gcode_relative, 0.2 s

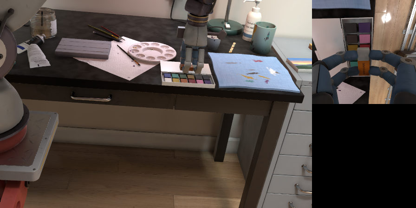R 702 -469 47, 0 1 -100, -100 -2 0, 17, tips 18 -17 129, 18 16 129, -18 16 129, -18 -17 130. Camera -349 -296 545, 86 -7 -51, -2 -100 9

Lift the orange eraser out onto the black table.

G91 G1 X0.0 Y0.0 Z4.0 A0.0 B0.0 C0.0 S2.6
